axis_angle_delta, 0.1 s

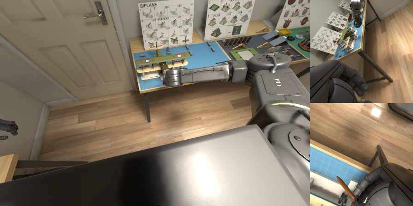R 545 -205 916, 93 -26 -26, -23 13 -96, 7, tips 13 28 104, 20 49 105, 5 47 105, -8 36 47, -18 35 43. L 302 449 1043, 0 0 -100, -50 87 0, 14, tips 12 -26 104, 20 -53 105, 5 -53 105, -8 -34 55, -18 -33 50. Base. Head -12 62. Camera 115 -13 1424, 46 -10 -88, -22 -98 0

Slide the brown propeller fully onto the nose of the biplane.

right position: 0.2 0.9 -1.4; rotation: -0.63 -0.39 0.67 20.1; gripper: 0.0; thumb: 0.0 0.8 -0.3; index: -0.1 -0.5 -0.2; middle: 0.0 -0.3 -0.1; ring: 0.0 0.0 0.0; little: 0.0 0.0 0.0
left position: 0.0 0.0 0.0; gripper: 1.4; thumb: 0.0 0.1 -0.1; index: 0.0 -0.1 0.0; middle: 0.0 0.1 0.0; ring: 0.0 0.0 0.1; little: 0.1 0.0 -0.1
base: 0.0 0.0 0.0
